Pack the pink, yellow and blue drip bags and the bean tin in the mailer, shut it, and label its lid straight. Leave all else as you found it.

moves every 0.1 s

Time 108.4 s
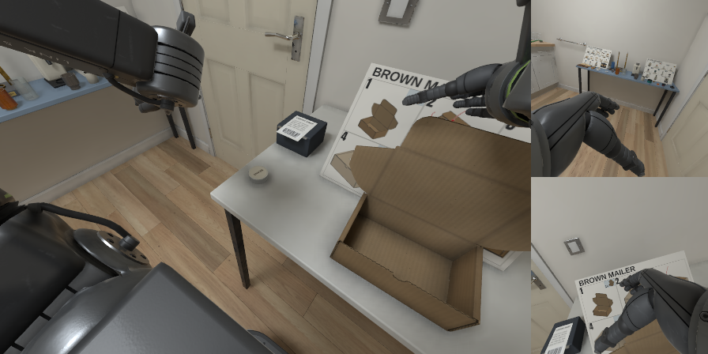C547 R561540324467559574592502540081t513490603i518589604m503590605r489590602l476588586e606514228 L453555354510564576599500488080t513510603i518411604m503411605r489410602l476412586e418494280 E534547

R500499499 L500499499
E490501
E465505
E432510
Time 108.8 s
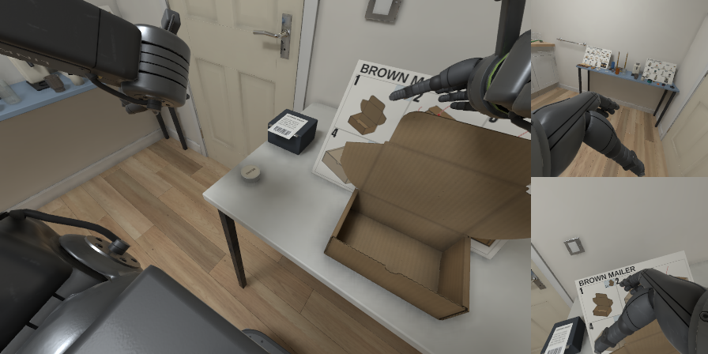C547 R557540327463559572590502544081t513490603i518589604m503590605r489590602l476588586e606514233 L448554352506564576600500492080t513510603i518411604m503411605r489410602l476412586e416494277 E531547

E402514
E386516
E389515
E411512
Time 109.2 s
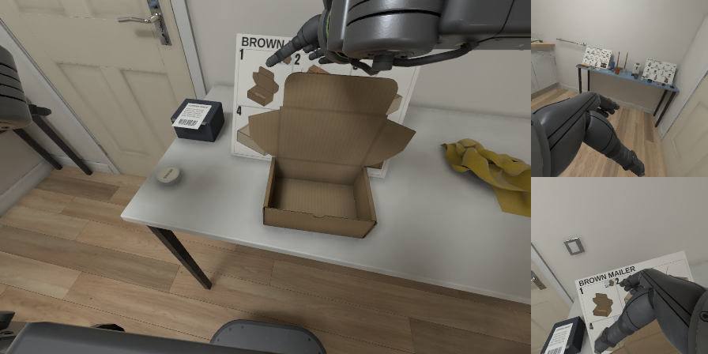C551 R504538343434559546558502581081t513490603i518589604m503590605r489590602l476588586e592513283 L396553313469564570592500540080t513510603i518411604m503411605r489410602l476412586e404492232 E503551

E445507
hold
hold
hold
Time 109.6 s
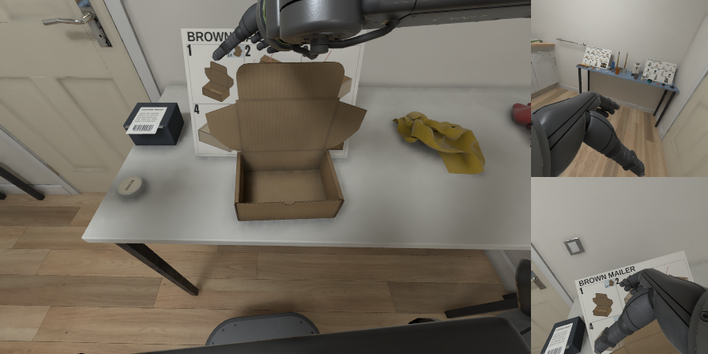C552 R489538342428559537547502588081t513490603i518589604m503590605r489590602l476588586e584513295 L386553298460564566585500552080t513510603i518411604m503411605r489410602l476412586e404492219 E495552

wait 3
E497500
E479497
E449493
E415488
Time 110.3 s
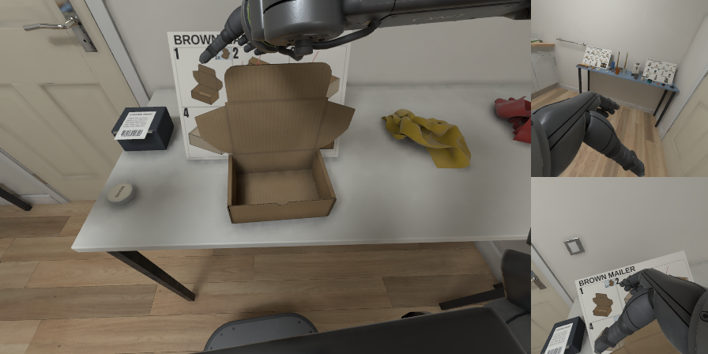C552 R484538342426559533543502590081t513490603i518589604m503590605r489590602l476588586e581513299 L383553293457564564583500556080t513510603i518411604m503411605r489410602l476412586e405492214 E493552

E389485
E378483
E386484
E410488
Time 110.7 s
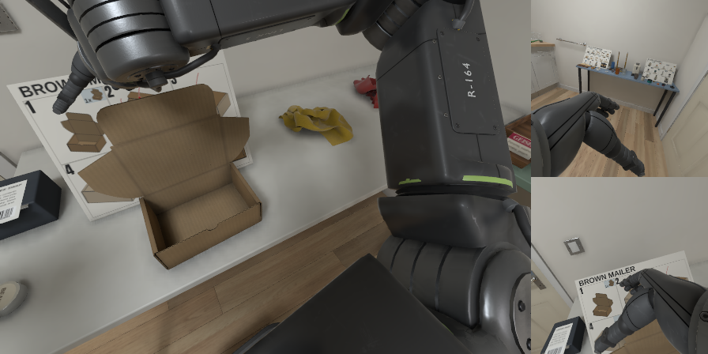C548 R431540318420559493492502600081t513490603i518589604m503590605r489590602l476588586e536514329 L367554226431564534544500590080t513510603i518411604m503411605r489410602l476412586e425494169 E463547

E446493
hold
hold
hold
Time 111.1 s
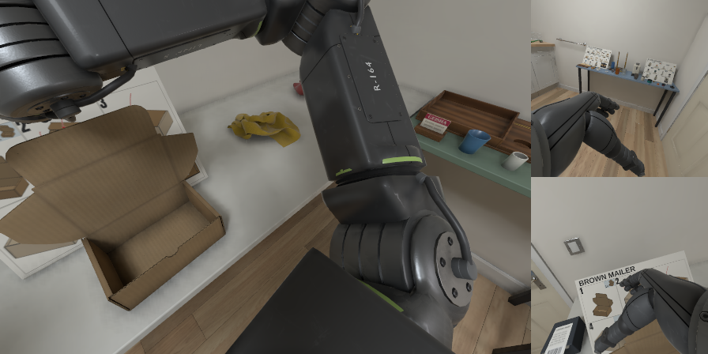C546 R415540304422559478474502597081t513490603i518589604m503590605r489590602l476588586e517515334 L370555201426564521527500596080t513510603i518411604m503411605r489410602l476412586e437494156 E452546

hold
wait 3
R502497500 L501497500
R502492500e500493500 L501492500e499492501
R501486500e500486500 L502486499e499486501
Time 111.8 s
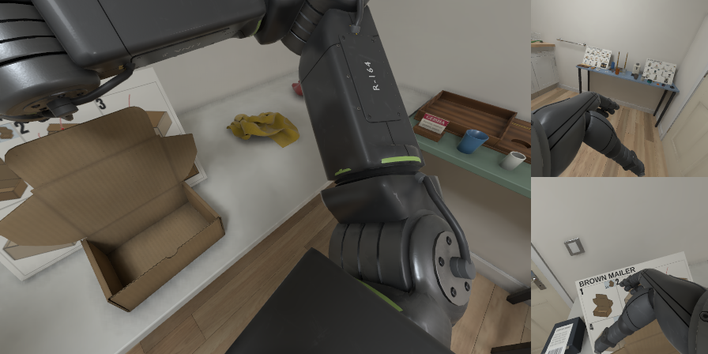C546 R415540304422559478474502596081t513490603i518589604m503590605r489590602l476588586e517515334 L370554201426564521527500596080t513510603i518411604m503411605r489410602l476412586e438495156 E452546

R501480499e499480500 L502480499e498479501
R501476499e499477500 L502475499e499476500
R501470499e500474500 L501470500e501474500
R501468500e501473499 L501468500e502474500
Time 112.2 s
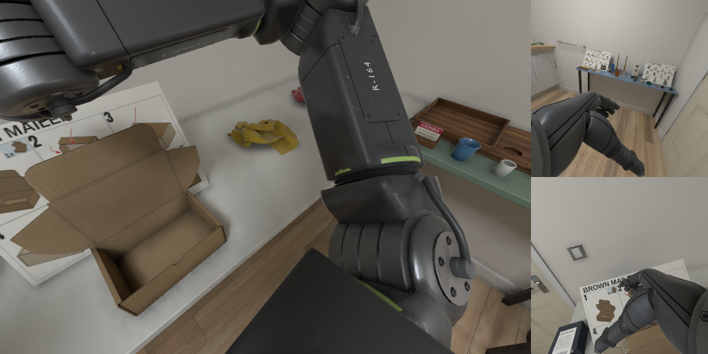C546 R415540304422559478474502596081t513490603i518589604m503590605r489590602l476588586e517515334 L370554201426564521527500596080t513510603i518411604m503411605r489410602l476412586e438494155 E452546

R502470500e501474499 L501470500e501474500
R502473500e500475500 L501473499e500474500
R501474500e500475500 L501474499e499474501
R501474500e500474500 L501474500e499474501
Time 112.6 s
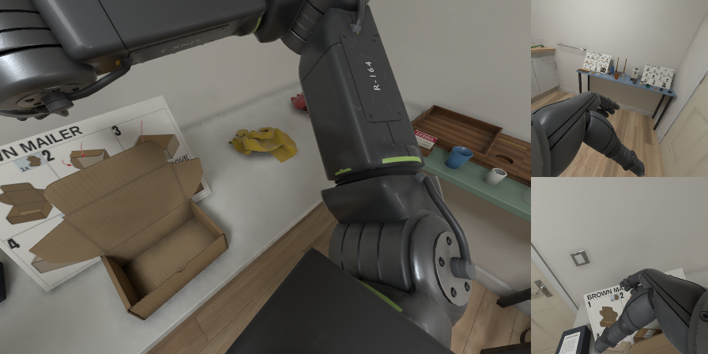C546 R415539304422559478474502596081t513490603i518589604m503590605r489590602l476588586e517515334 L370553201426564521527500596080t513510603i518411604m503411605r489410602l476412586e439495155 E452546

R501473499e500474500 L501473500e500474501
R502474499e500475500 L502474500e499474501
R502473499e500475500 L502473499e500474500
R501474500e500475500 L501474499e499474500
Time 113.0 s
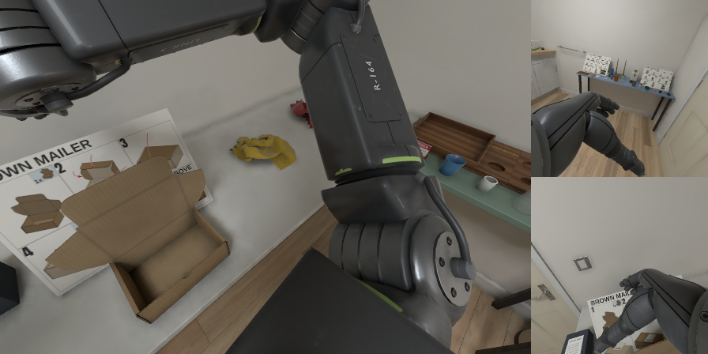C546 R415538304422559478474502596081t513490603i518589604m503590605r489590602l476588586e517514334 L370553201426564521527500596080t513510603i518411604m503411605r489410602l476412586e439494155 E452546

R501473500e500475500 L501473500e499474500
R501475500e499475500 L501474500e498474501
R501474500e500475500 L501474500e499474501
R501475500e500475500 L501475500e498475501
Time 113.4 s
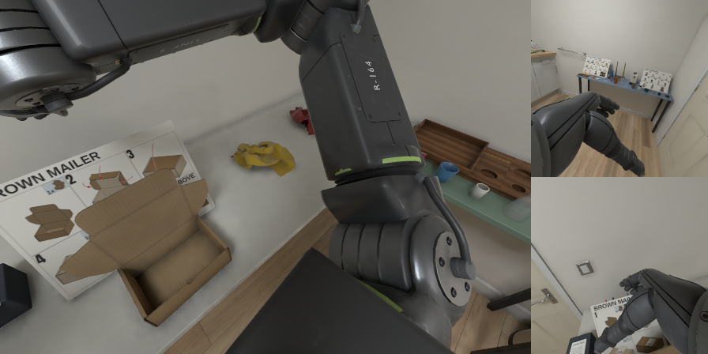C546 R415538304422559478474502596081t513490603i518589604m503590605r489590602l476588586e517514334 L370553201426564521527500596080t513510603i518411604m503411605r489410602l476412586e439494155 E452546

R502475500e500476500 L502475499e499475501
R502475499e500475501 L502475499e499475501
R502474499e500475500 L502474499e499474501
R501473499e499474500 L501473500e499474501
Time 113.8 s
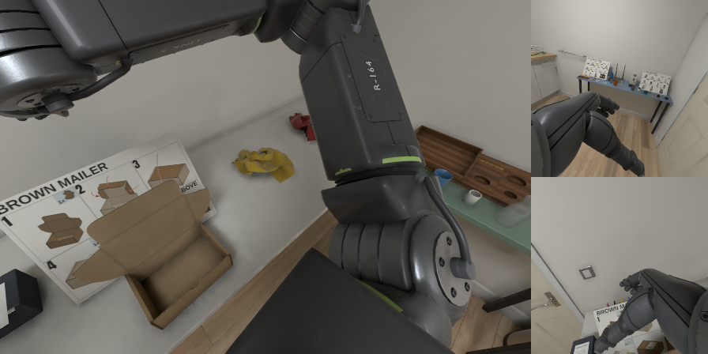C546 R415539304422559478474502596081t513490603i518589604m503590605r489590602l476588586e517514334 L370553201426564521527500596080t513510603i518411604m503411605r489410602l476412586e439494155 E452546

R501473500e500475500 L501473500e499474501
R501474500e500475500 L501474500e499474501
R502475500e500475500 L501475500e499475501
R502477500e499476501 L502477500e498475501
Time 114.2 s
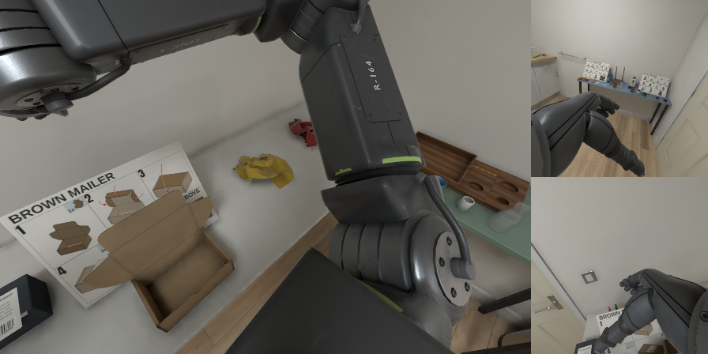C546 R415538304422559478474502596081t513490603i518589604m503590605r489590602l476588586e517515334 L370553201426564521527500596080t513510603i518411604m503411605r489410602l476412586e439495155 E452546

R502481500e499477502 L502480499e495475502
R501486500e498483501 L502486499e496481502
L501492500
R501497499 L501497500
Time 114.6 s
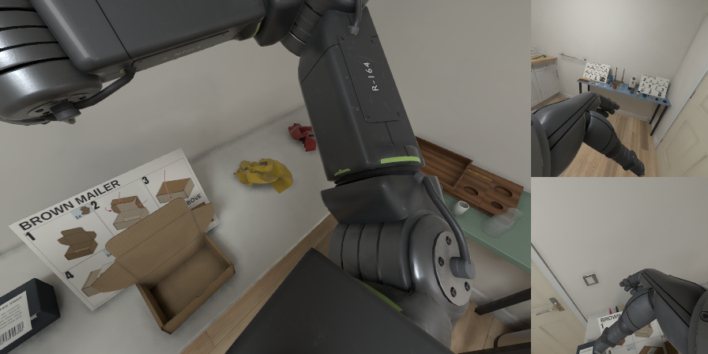C546 R415540304422559478474502596081t513490603i518589604m503590605r489590602l476588586e517515334 L370555201426564521527500596080t513510603i518411604m503411605r489410602l476412586e438494156 E452546

hold
hold
hold
R502500498499500500500
R501504495496498499500
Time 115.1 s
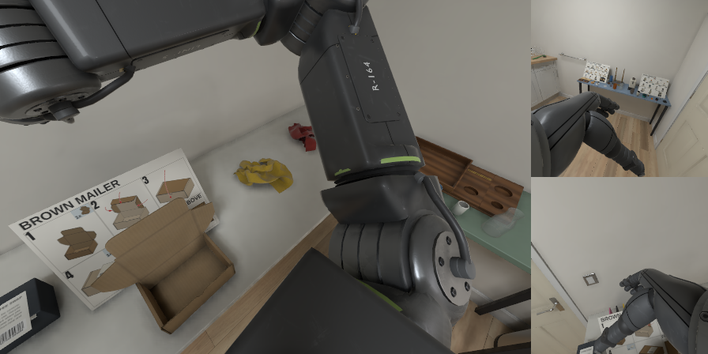C546 R415540303422559477474502596081t513490603i518589604m503590605r489590602l476588586e517515334 L370555201426564521527500596080t513510603i518411604m503411605r489410602l476412586e438494156 E452546

R501509488491497498500
R501514481484495497500e494514507
R502519472478493496500e491520510
R503522465471491494500e490526513
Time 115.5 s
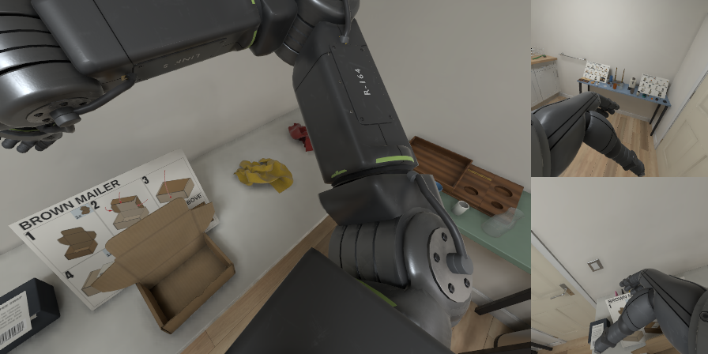C546 R415546296427556461468523592081t513490603i518589604m503590605r489590602l476588586e515519336 L370555201426564521527500596080t513510603i518411604m503411605r489410602l476412586e438494156 E452546

R505522458465490493500e489531513
R509519452459489492500e489537514
R513514447452489490500e489545515
R517505446446489489500e491550515
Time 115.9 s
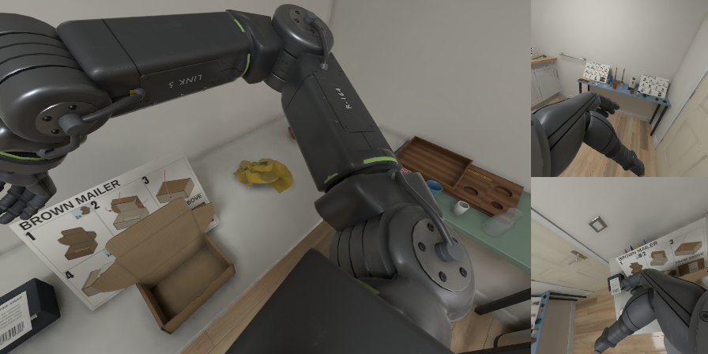C546 R419552278438534429463567565081t513490603i518589604m503590605r489590602l476588586e511530341 L370555201426564521527500596080t513510603i518411604m503411605r489410602l476412586e438494156 E452546

R520494449440489488500e493556513
R523481456435490487500e496563511
R524469468431492485500e501567509
R523458485427494483500e505571505
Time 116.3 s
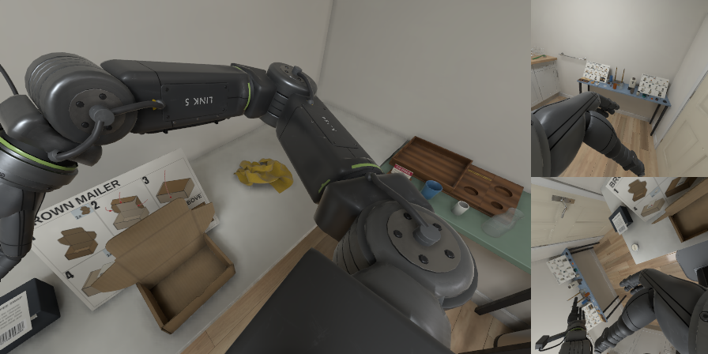C546 R426543262447481417475597494081t513490603i518589604m503590605r489590602l476588586e509550345 L370555201426564521527500596080t513510603i518411604m503411605r489410602l476412586e438494155 E452546

R521452505424495482500e511574501
R518450528422497480500e516577496
R515455551420498479500e522578490
R512465573419499477500
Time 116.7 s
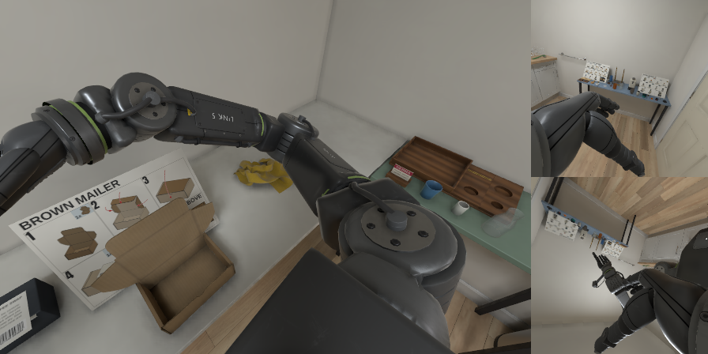C546 R431527271440437451494565424081t513490603i518589604m503590605r490590602l476588586e514574344 L370555201426564521527500596080t513510603i518411604m503411605r489410602l476412586e438494155 E452546

R510481591418500477500
R510500605419502476500
R512522612420502476500
R516543612422503476500
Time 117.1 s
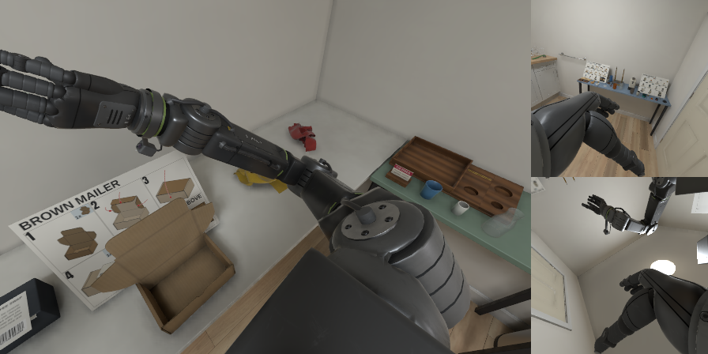C546 R434526312417448521499464407081t513490603i518589604m503590605r490590602l476588586e528597337 L370555201426564521527500596080t513510603i518411604m503411605r489410602l476412586e438494155 E452546

R522561606424503477500
R529575596427504478500e555538460
R536585583430504480500e555531458
R542591567434504480500e555523457
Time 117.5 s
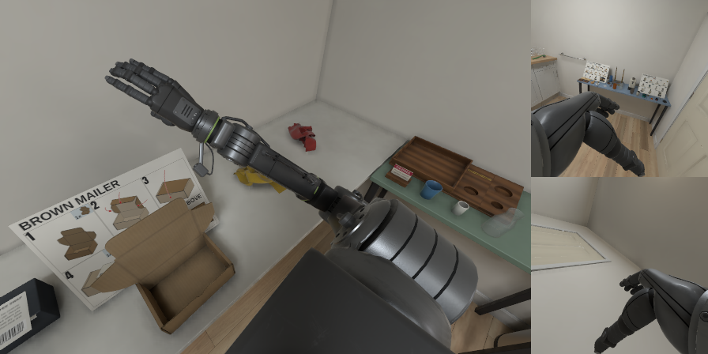C546 R443554346411504546478408467081t513490603i518589604m503590605r490590602l476588586e547611324 L370555201426564521527500596080t513510603i518411604m503411605r489410602l476412586e438494155 E452546

R547591550438504482500e553515458
R551587535443504483500e551507460
R552580522447504484500e548501462
R552571511452504485500e544496466
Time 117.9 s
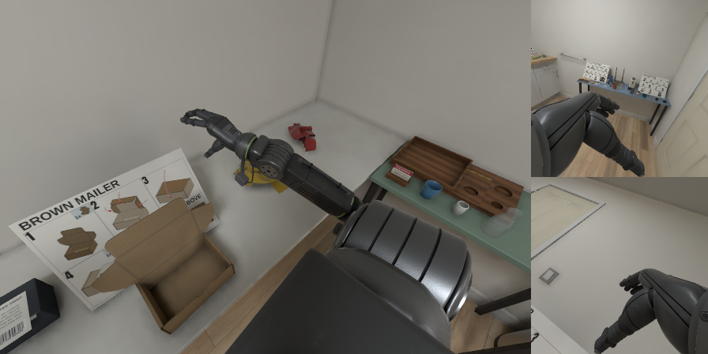C546 R461585357418549530460414531081t513490603i518589604m503590605r489590602l476588586e566613311 L370555201426564521527500596080t513510603i518411604m503411605r489410602l476412586e437494156 E452546

R550561502457503487500e540492469
R547551496461503489500e536489473
R543541492466502490500e531487477
R538533489471502491500e527486481
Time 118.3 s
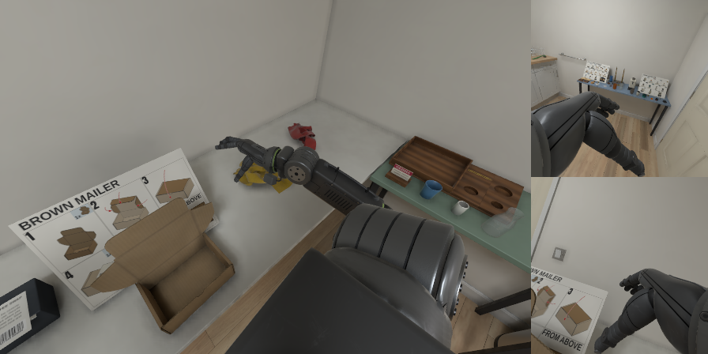C546 R475601356425566508452439563081t513490603i518589604m503590605r489590602l476588586e579610301 L370555201426564521527500596080t513510603i518411604m503411605r489410602l476412586e437494156 E452546

R532525488475501492500e522486484
R526519489480501494500e518487488
R520513491485501495500
R514509493490501497500
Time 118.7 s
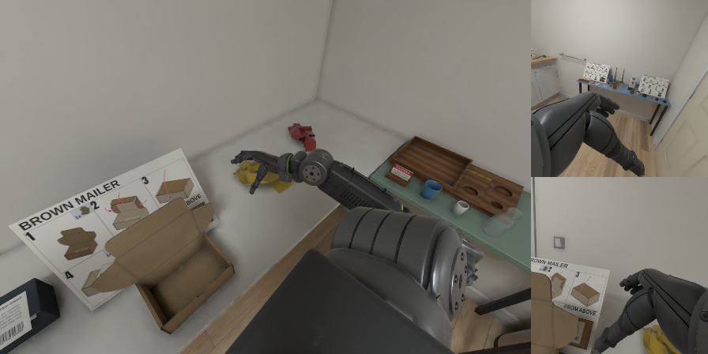C546 R485609352431571491449461577081t513490603i518589604m503590605r489590602l476588586e586606296 L370555201426564521527500596080t513510603i518411604m503411605r489410602l476412586e437494156 E452546

R508504496494500498500
hold
hold
hold
E498499
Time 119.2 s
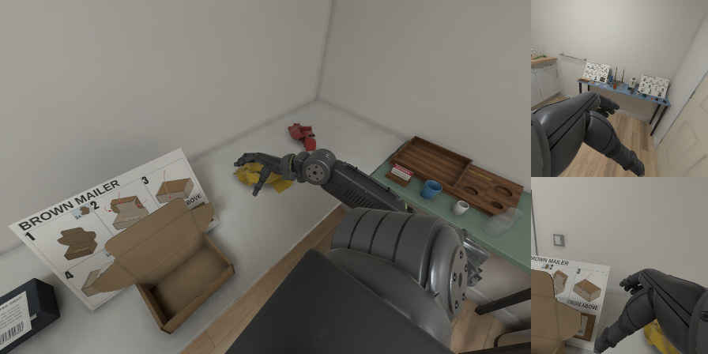C546 R487611351432572487449466579081t513490603i518589604m503590605r490590602l476588586e587604295 L370555201426564521527500596080t513510603i518411604m503411605r489410602l476412586e437494156 E452546

E483492
E455478
E421462
E395450
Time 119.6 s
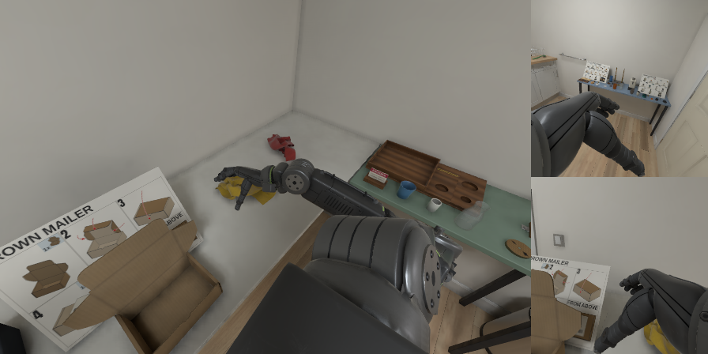C542 R469612347435572477437466570081t513490603i518589604m503590605r489590602l476588586e576606308 L376556181424564509512500599080t513510603i518411604m503411605r489410602l476412586e449496147 E443542

E386446
E396451
E424464
hold
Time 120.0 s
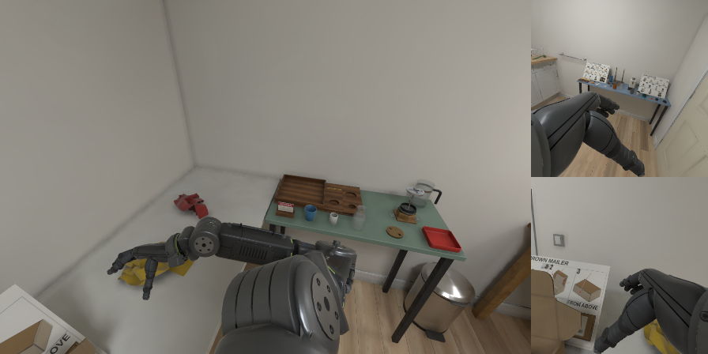C531 R424616324449572452415466539081t513490603i518589604m503590605r489590602l476588586e538610331 L405560135426564478471500596080t513510603i518411604m503411605r489410602l476412586e486500132 E420531

hold
hold
hold
hold
hold
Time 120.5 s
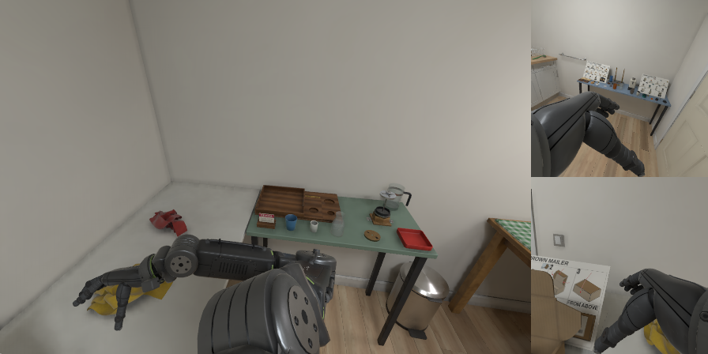C528 R414617316455572447411466530081t513490603i518589604m503590605r489590602l476588586e528611334 L415562125429564471462500592080t513510603i518411604m503411605r489410602l476412586e496501131 E414528

hold
L501500500501500500500
L499505501504500500500
L497513504511500499500e497505492
L493523510520501499500e495510487
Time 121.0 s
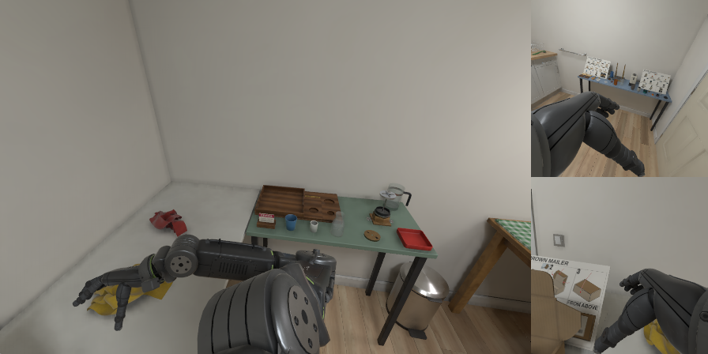C528 R414617316455572447411466530081t513490603i518589604m503590605r489590602l476588586e528611334 L414564126429567476462493592080t513510603i518411604m503411605r489410602l476412586e495502130 E414528

L489532517530501499500e494515481
L485538526539501500500e492521475
L482540536548500501500e490527471
L478536547555499502500e489532468
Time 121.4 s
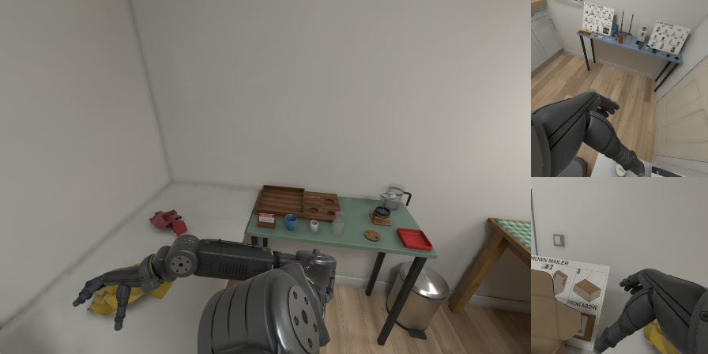C528 R414617316455572447411466530081t513490603i518589604m503590605r490590602l476588586e528611334 L410576135429571503462458582080t513510603i518411604m503410605r489410602l476412586e492508122 E414528

L474525555561498504500e488536468
L470510560566495507500e488539469
L466493558568491509500e489539472
L463476551568487509500e489539475
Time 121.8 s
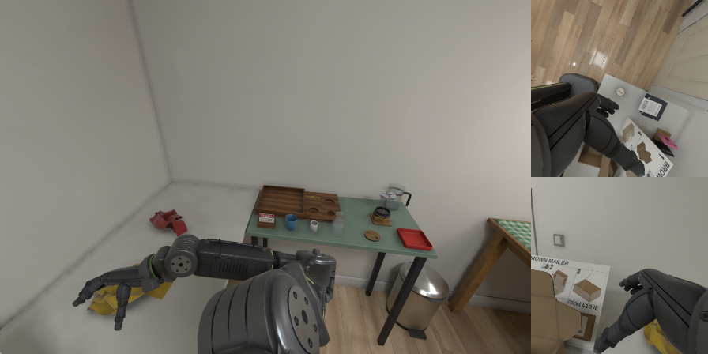C528 R414617316455572448411466530081t513490603i518589604m503590605r490590602l476588586e528611334 L398580159422540548464409518080t513510603i518411604m503410605r490410602l476412586e488520113 E414528

L460461538567482509500e490537479
L457451522565477509500e491535482
L454446503563472508500e491533485
L452448482560468506500e492532486
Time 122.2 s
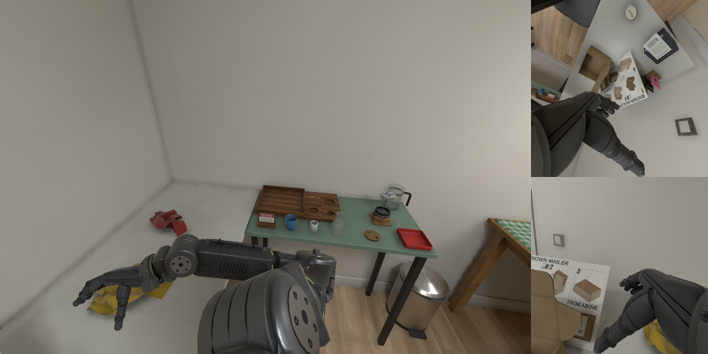C528 R414617316455572448411466530081t513490603i518589604m503590605r490590602l476588586e528611334 L381562166407496537479422440080t513510603i518411604m503410605r490410602l476412586e484531107 E414528

L452456461558463502500e492531488
L454469442556458497500
L459487426555454492500e494534490
L467505414554452486500e496537490
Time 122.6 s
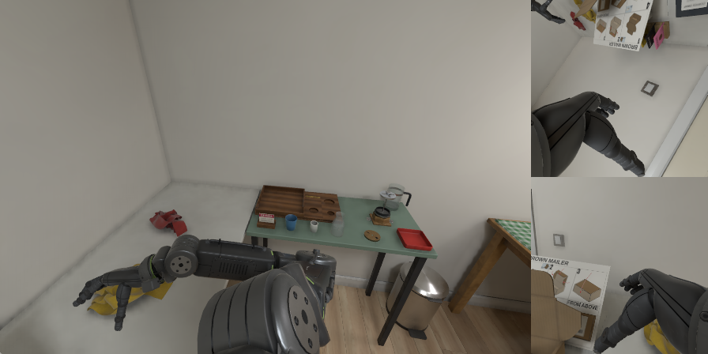C528 R414618316455572448411466530081t513490603i518589604m503590605r489590602l476588586e528611334 L367552148401491490513470405080t513510603i518411604m503410605r490410602l476412586e481541103 E414528

L478524406555451480500e497544490
L490543404559452474500e497552491
L501560411565455470500e496563493
L509574431572461467500e489575499
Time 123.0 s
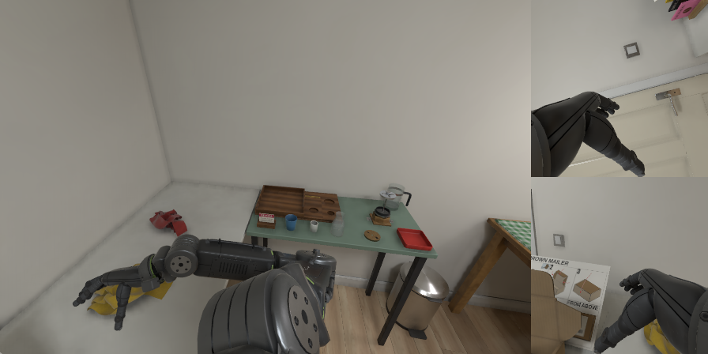C528 R414617316455572447411466530081t513490603i518589604m503590605r490590602l476588586e528611334 L362570110431550448570527433080t513510603i518411604m503410605r490410602l476412586e480557100 E414528

L510581461576470468500e485579506
L508580492576479472500e480578514
L504573513572485476500e477572521
L501566525566488479500e478565526
